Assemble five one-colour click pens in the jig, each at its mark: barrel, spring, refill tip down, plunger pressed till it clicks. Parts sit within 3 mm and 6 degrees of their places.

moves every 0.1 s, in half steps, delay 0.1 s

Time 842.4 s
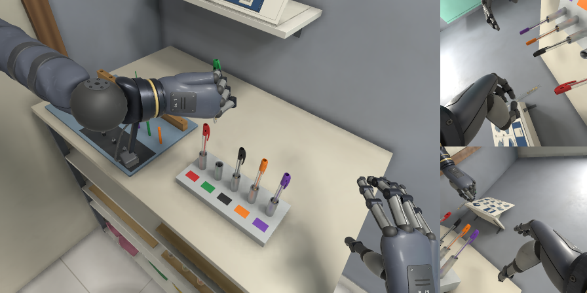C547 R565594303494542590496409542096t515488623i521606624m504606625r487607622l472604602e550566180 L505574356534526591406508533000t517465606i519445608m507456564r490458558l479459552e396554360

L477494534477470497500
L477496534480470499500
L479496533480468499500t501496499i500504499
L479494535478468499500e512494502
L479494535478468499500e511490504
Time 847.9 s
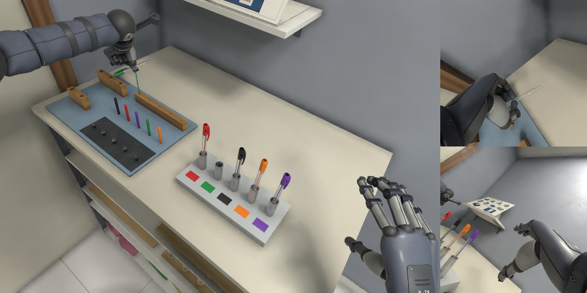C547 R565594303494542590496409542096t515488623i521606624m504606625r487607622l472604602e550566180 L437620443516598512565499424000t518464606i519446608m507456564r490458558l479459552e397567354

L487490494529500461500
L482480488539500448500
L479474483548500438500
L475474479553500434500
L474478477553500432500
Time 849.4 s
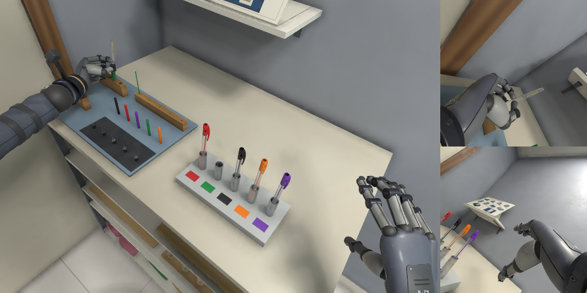C547 R565593303494542590496409542096t515488623i521606624m504606625r487607622l472604602e550566180 L427610436579506561561494421000t518464607i519447608m507456564r490458558l479459552e382600312

hold
hold
L502498502496500503500
L505498505491500507500
L507494507486500514500e442468535
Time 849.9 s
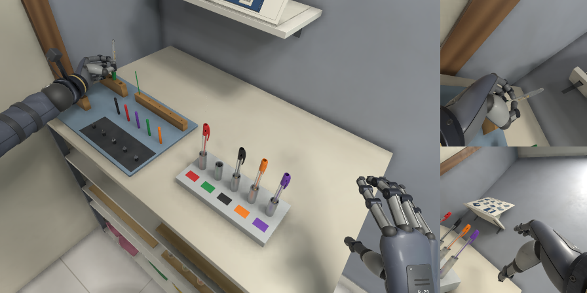C547 R565593303494542590496409542096t515488623i521606624m504606625r487607622l472604602e550566180 L428610437579508561561494421000t518464607i519447608m507456564r490458558l479459552e381600312

L511496508481498519500e432452548
L516496510475498522500e433438564
L516496512472498526500e448432570
L514496512472500528500e467436567
L514498512474500528500e485442561
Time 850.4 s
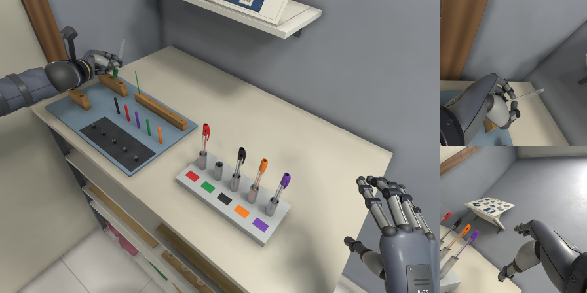C547 R565593303494542590496409542096t515488623i521606624m504606625r487607622l472604602e550566180 L431610439574535557564490424000t518464607i519447608m507456564r490458558l479459552e366587326

L512500510474500530500
L511502508474500532500
L511502508476500530500
L513504508476502530500
L514504510476502532500
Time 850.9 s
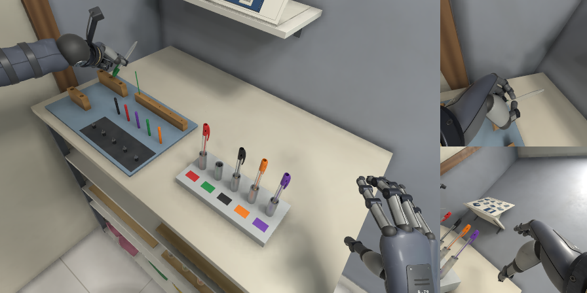C547 R565593303494542590496409542096t515488623i521606624m504606625r487607622l472604602e550566180 L434612441558569544567491426000t518464607i519447608m507456564r490458558l479459552e369574342

L511504508476500532500
L509504507476500530500
L507506503476500530500
L500508498478500530500t501496497i500504498
L493512495478500531500
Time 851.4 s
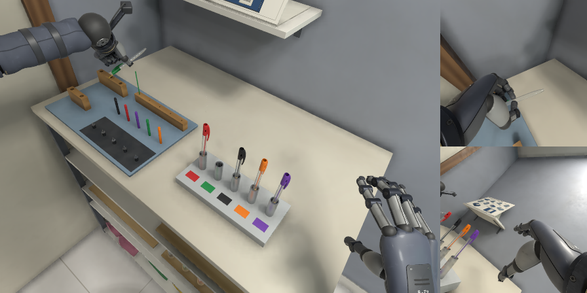C547 R565593303494542590496409542096t515488623i521606624m504606625r487607622l472604602e550566180 L435614442538588529568494427000t518464607i519447608m507456564r490458558l479459552e379571348

L486512490476500532500
L482512487478500530500
L470518476481500525500
L455522466485500520500e477498497
L441524456492500511500e441502486
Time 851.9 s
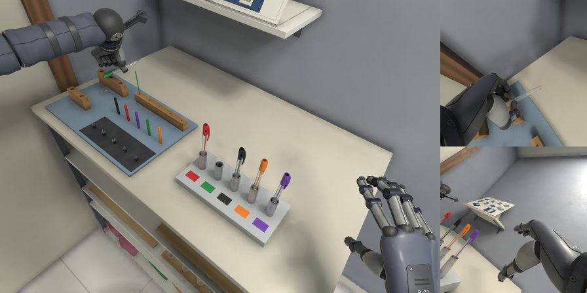C547 R565594303494542590496409542096t515488623i521606624m504606625r487607622l472604602e550566180 L429619437513599511569499428000t518464606i519446608m507456564r490458558l479459552e387568352

L436522451
L447518459
L466512473
L484506488
hold
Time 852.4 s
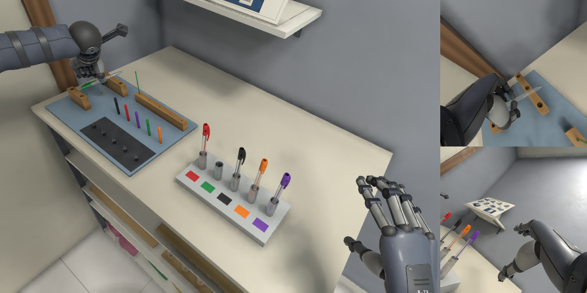C547 R565593303494542590496409542096t515488623i521606624m504606625r487607622l472604602e550566180 L415623427510599509569499428000t518464606i519446608m507456564r490458558l479459552e372569347

hold
hold
L500484500
L500466500
L504440499
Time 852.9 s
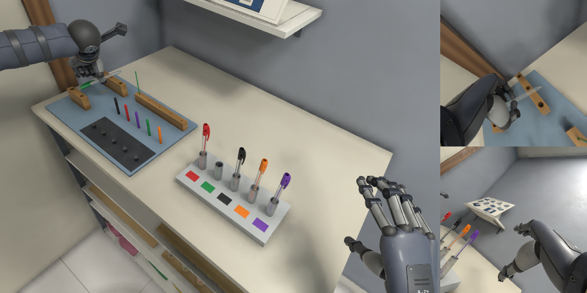C547 R565593303494542590496409542096t515488623i521606624m504606625r487607622l472604602e550566180 L415620427510599509569499428000t518464606i519446608m507456564r490458558l479459552e371568348

L514424496
L544418494498502500500
L571426490498504500500
L591436487498504502500
L597442486498504502500e571488526
